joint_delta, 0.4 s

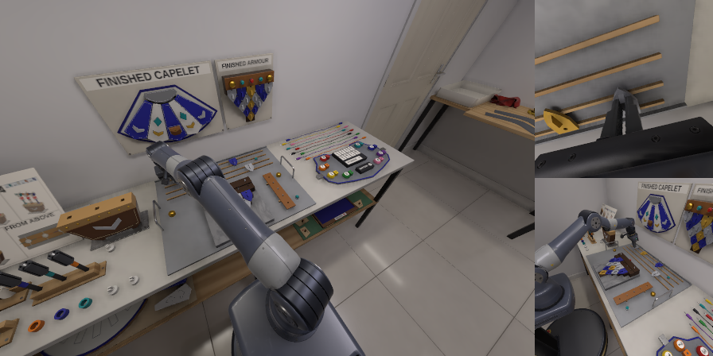R joints -19 73 26 -6 64 22, 758 216 39, 30 0 -95, 2 100 0, 8. Torso joints 468. Base. Camera 13 116 675, 61 -33 -72, -48 -88 0

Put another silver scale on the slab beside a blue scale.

R501427613498460503499 B500500500
